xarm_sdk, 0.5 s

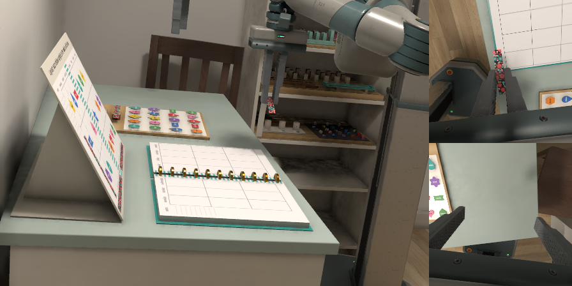R 625 -17 231, 0 0 -100, 0 -100 0, 128. L 310 501 155, 0 0 -100, 97 25 0, 15. Base. Camera 300 2033 478, 8 -96 -28, -99 -12 11
right.set_servo_cartesian([625.0, -16.7, 231.2, 179.9, 0.2, 0.0])
right.set_gripper_position(850)
left.set_servo_cartesian([309.7, 501.0, 154.6, 180.0, 0.0, 104.6])
left.set_gripper_position(97)
base.move(0.0, 0.0, 0.0)

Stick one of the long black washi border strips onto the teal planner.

right.set_servo_cartesian([624.5, -16.4, 231.6, 179.9, 0.1, 0.0])
left.set_servo_cartesian([303.7, 527.0, 121.8, 179.9, 0.1, 104.6])
left.set_gripper_position(3)
